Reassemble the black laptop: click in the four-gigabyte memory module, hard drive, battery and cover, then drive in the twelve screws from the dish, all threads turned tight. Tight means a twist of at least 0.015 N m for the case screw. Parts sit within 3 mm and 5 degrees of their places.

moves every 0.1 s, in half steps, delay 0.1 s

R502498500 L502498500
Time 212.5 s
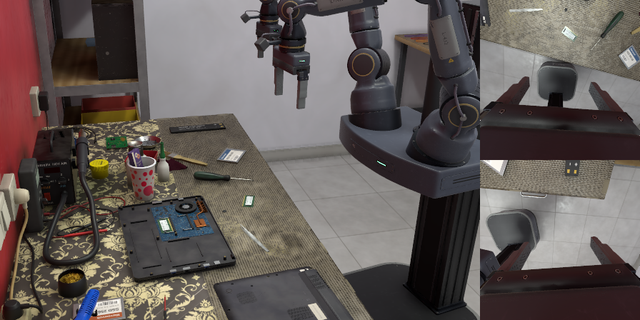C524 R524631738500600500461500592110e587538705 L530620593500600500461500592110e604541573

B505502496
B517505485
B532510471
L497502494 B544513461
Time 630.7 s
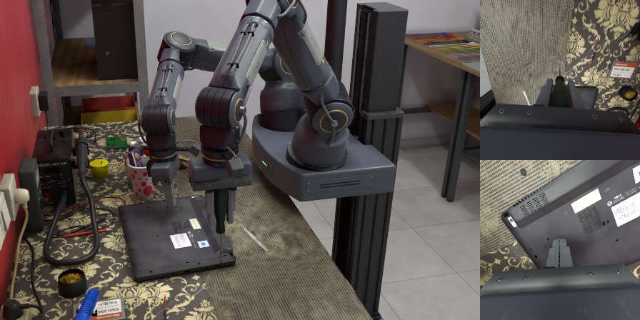C524 R454679566504600498490499400000e457595641 L489646485500600500403500476026e515548548

R477494473499488565500e544452450
R478502475500488571500e551464441
R480500475498488573500e558474434
R481496473498486573500
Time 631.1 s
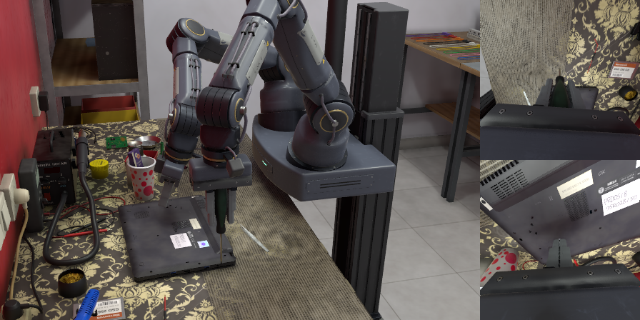C524 R449678560457590497500496400000e468587629 L489646485500600500403500476026e515548548

R481496473498486573500
R483496472498486573500
R488498474497488569500e565546426
R493516483498492547500
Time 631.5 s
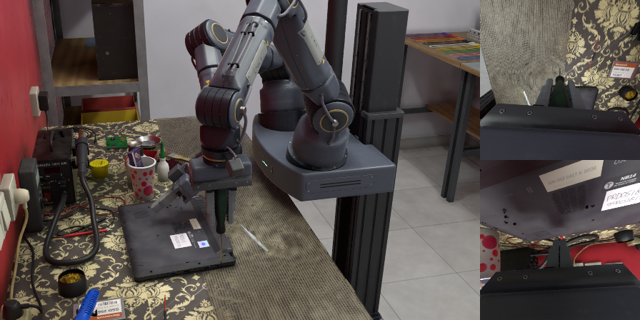C524 R445677553418555489513499401000e483591612 L489646485500600500403500476026e515548548

R497536494500496522500
R498532500
R500518502
R501508504
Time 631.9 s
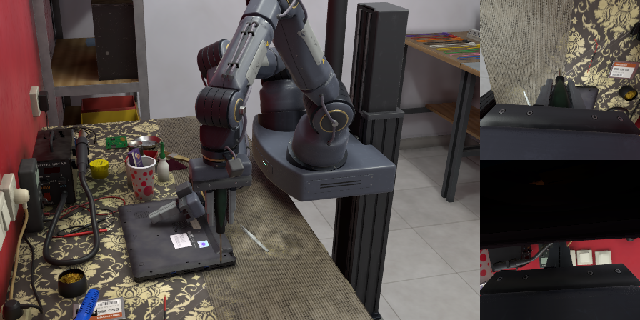C524 R444683551410541486515500401000e486598608 L489646485500600500403500476026e515548548

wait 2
R502498502
hold
R502498502498500500510
R500498502498500500508
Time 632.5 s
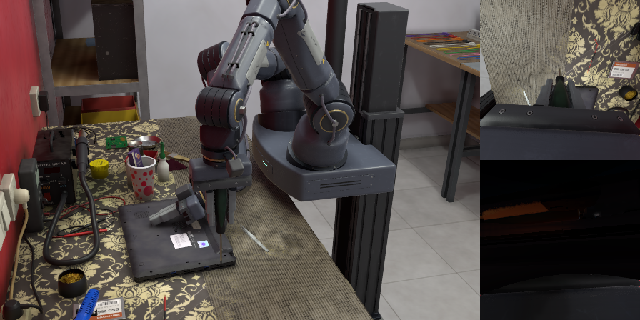C524 R444684552410542486515500401000e486598607 L489646485500600500403500476026e515548548

hold
hold
hold
hold
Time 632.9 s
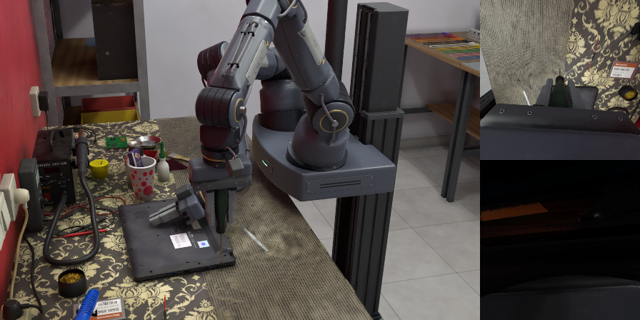C524 R444684552410542486515500401007e486598608 L489646485500600500403500476026e515548548

R502482502
R502464502502500498500
R503456504504500485500
R503456504505500469500
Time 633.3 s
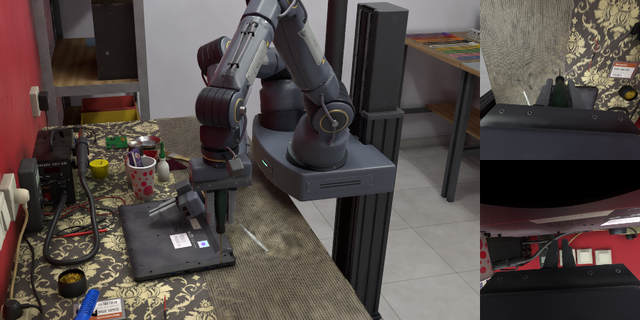C524 R444678552412546486515500401007e485592610 L489646485500600500403500476026e515548548

R507478505508500450500
R511500504510500436500e437482561
R513506504511500429500e433506560
R514504502510500427500e438524553
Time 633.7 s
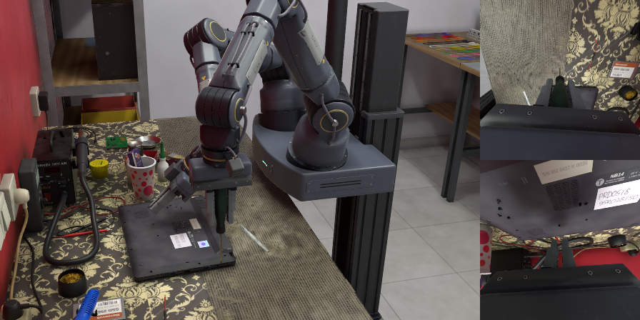C524 R446676552440580491515500401007e473587623 L489646485500600500403500476026e515548548

R519504503510500427500e448542539
R519502505513500429500e458558525
R517502505510498438500
R515500504506498450500
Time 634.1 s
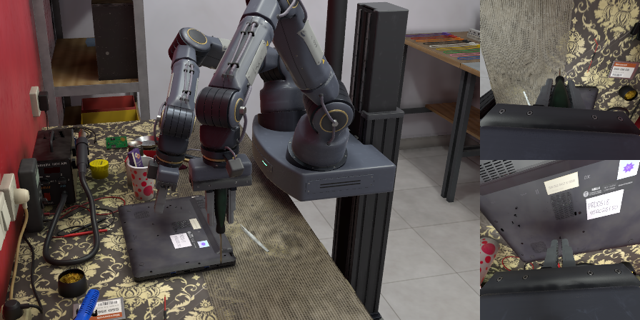C524 R449677552488599498515500401007e464597629 L489646485500600500403500476026e515548548

R511498502503498471500
hold
hold
R501500504
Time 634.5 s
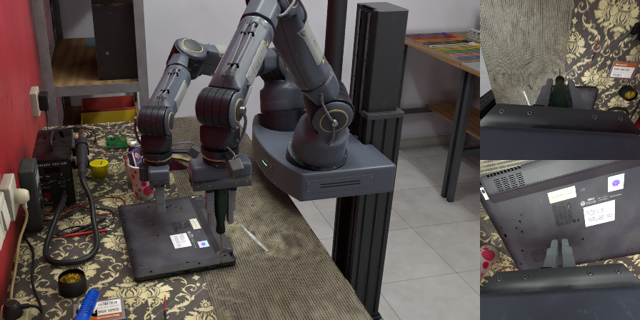C524 R451677552501600500516500401007e463601628 L489646485500600500403500476026e515548548

R499502504500502502503
R494510503500510502500
R492518501500518500500
R488526502500516500500
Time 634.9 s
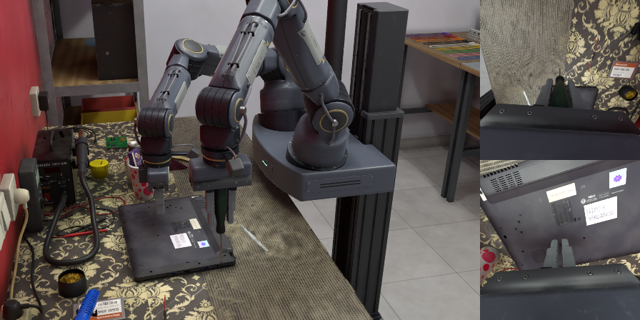C524 R449679553500600500509500400009e463602628 L489646485500600500403500476026e515548548

R488528502500512500500
R494518501
R498506502
hold
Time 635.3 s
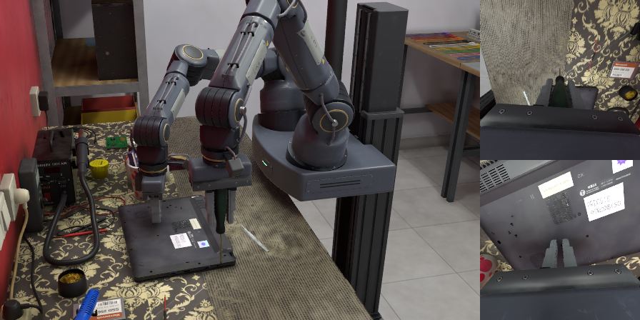C524 R448684553500600500504500400009e463605627 L489646485500600500403500476026e515548548

hold
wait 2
R492498499500502500500
R482498499500504500500
R480498499500506500500
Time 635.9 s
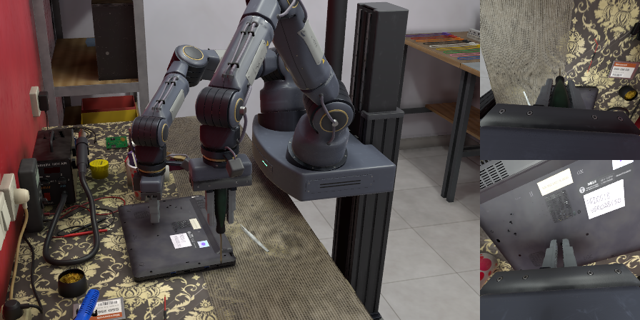C524 R445683552500600500502500400009e464606626 L489646485500600500403500476026e515548548

R484500499
R492504499498502500500
R498506502
R499508504
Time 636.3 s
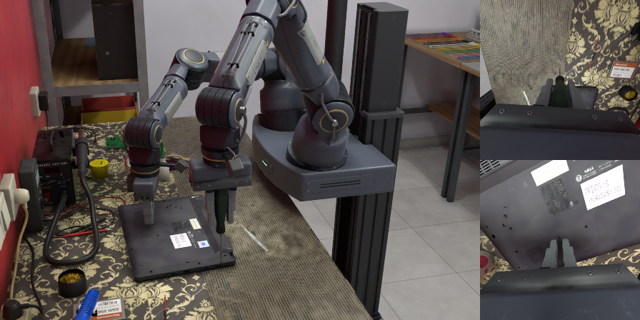C524 R443684552500600500500500400009e464607625 L489646485500600500403500476026e515548548

R500510502
R502508502
hold
R502502502
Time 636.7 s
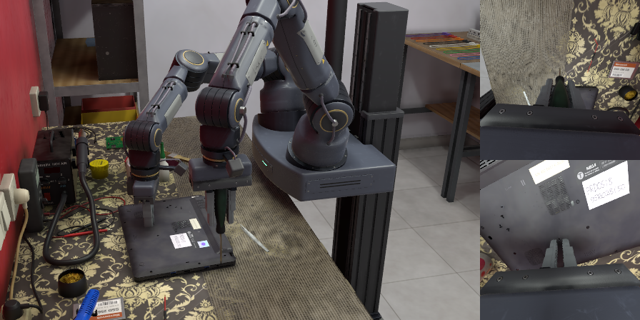C524 R443686552500600500500500400009e464608625 L489646485500600500403500476026e515548548

hold
hold
hold
hold
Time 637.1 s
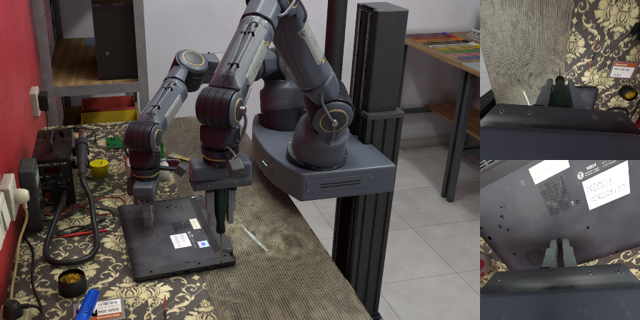C524 R443686552500600500500500400009e464608625 L489646485500600500403500476026e515548548

hold
hold
R500496502
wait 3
R503498504500500502491
hold
R502498502500500500500
hold
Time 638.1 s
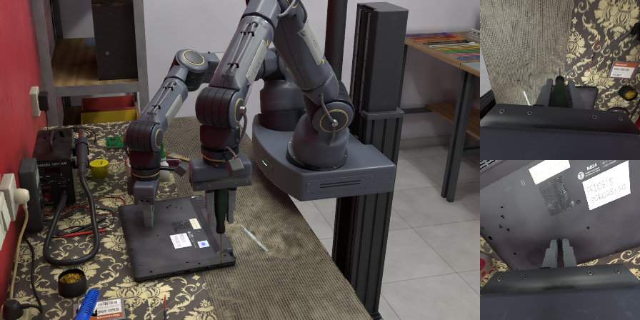C524 R443686552500600500500500400009e464608625 L489646485500600500403500476026e515548548

hold
hold
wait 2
R500484502500500500509
R500472502
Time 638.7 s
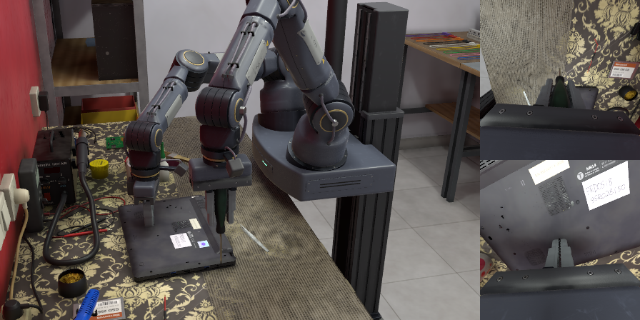C524 R443686552500600500500500400003e464608625 L489646485500600500403500476026e515548548

R500478502
hold
R503498504500500500509
R503498504500500500509
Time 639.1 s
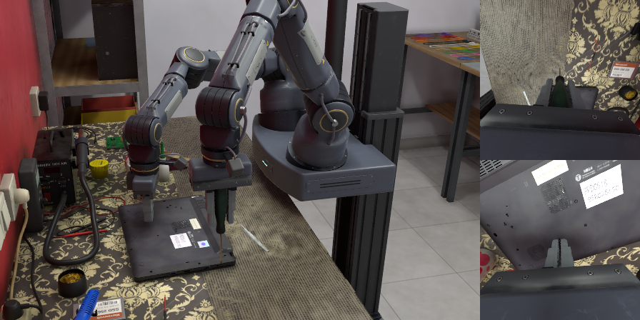C524 R443683552500600500500500400003e464606625 L489646485500600500403500476026e515548548

hold
R500498502500500500509
hold
hold
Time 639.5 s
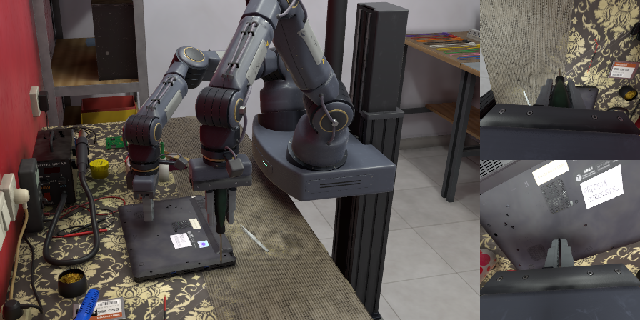C524 R443683552500600500500500400004e464606625 L489646485500600500403500476026e515548548

hold
R500476502498498514500
R500458502497496533500
R500468502496494549500e510436511
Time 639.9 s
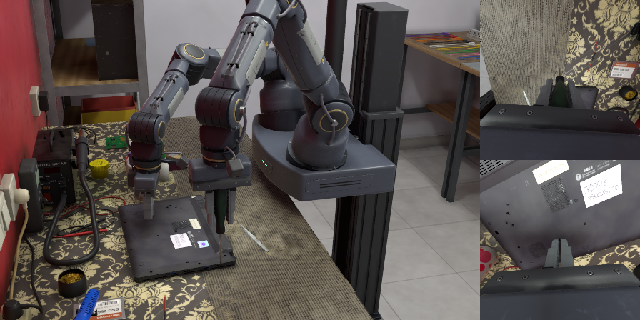C524 R443678552489599499502499400004e465600627 L489646485500600500403500476026e515548548

R500492502494494562500e522444496
R500500502493492568500e539448477
R500498502495492568500
R500496502495492568500
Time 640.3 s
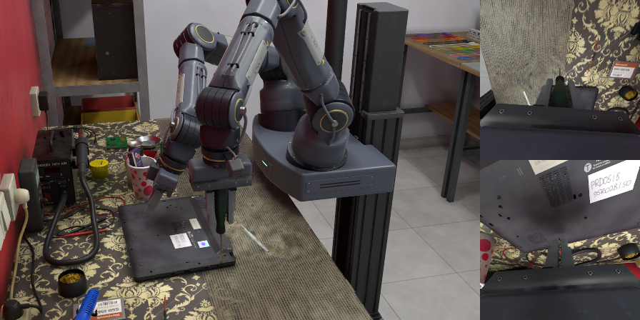C524 R442678552444583494508498400004e472588623 L489646485500600500403500476026e515548548

R502496502495492568500e563498441
R504500501495494566500
R504506499494494560500
R504518499494496537500
